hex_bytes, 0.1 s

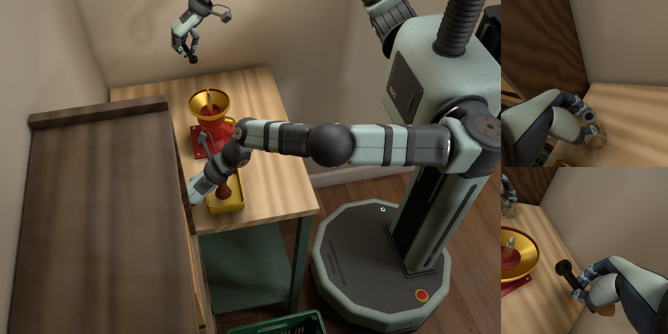R -188 796 1037, 0 100 -1, -92 0 -40, 9, tips 13 28 104, 19 49 106, 6 49 105, -8 36 47. L -194 972 675, -49 82 29, 52 1 85, 18, tips 13 -23 104, 19 -54 105, 5 -54 105, -9 -34 51. Base. Camera 1833, -1 78 62, 100 2 0

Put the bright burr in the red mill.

800800800800800800FFF800800800800800800800800800800800800800800800800800800F778008008008008008008008008008008007EA800800800
